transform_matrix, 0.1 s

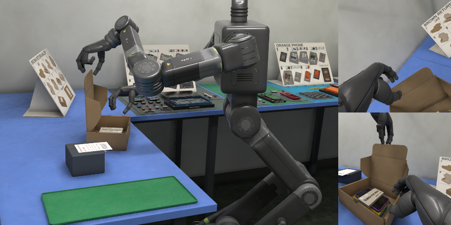R 466 -112 104, 23 63 -74, 89 17 42, 34, tips 15 22 125, 21 71 125, 4 71 125, -12 72 122, -27 74 109. L 572 13 288, 21 0 -98, -98 -1 -21, 30, tips 15 -24 125, 23 -69 126, 7 -69 125, -10 -40 66, -22 -39 60. Base. Camera 290 1723 623, -2 -96 -28, -100 1 4
right matrix: -0.390 0.891 0.232 0.466 0.759 0.168 0.629 -0.112 0.521 0.422 -0.742 0.104; gripper: 0.034; thumb: 0.015 0.022 0.125; index: 0.021 0.071 0.125; middle: 0.004 0.071 0.125; ring: -0.012 0.072 0.122; little: -0.027 0.074 0.109
left matrix: 0.013 -0.979 0.206 0.572 -1.000 -0.013 0.000 0.013 0.003 -0.206 -0.979 0.288; gripper: 0.030; thumb: 0.015 -0.024 0.125; index: 0.023 -0.069 0.126; middle: 0.007 -0.069 0.125; ring: -0.010 -0.040 0.066; little: -0.022 -0.039 0.060
base: 0.000 0.000 0.000

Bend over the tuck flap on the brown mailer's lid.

right matrix: -0.391 0.890 0.234 0.467 0.759 0.168 0.628 -0.111 0.520 0.423 -0.742 0.089; thumb: 0.015 0.023 0.124; index: 0.021 0.072 0.125; middle: 0.004 0.071 0.126; ring: -0.012 0.073 0.122; little: -0.028 0.074 0.110
left matrix: 0.013 -0.978 0.207 0.572 -1.000 -0.013 -0.001 0.013 0.004 -0.207 -0.978 0.262; index: 0.023 -0.070 0.126; ring: -0.010 -0.040 0.067; little: -0.021 -0.040 0.060
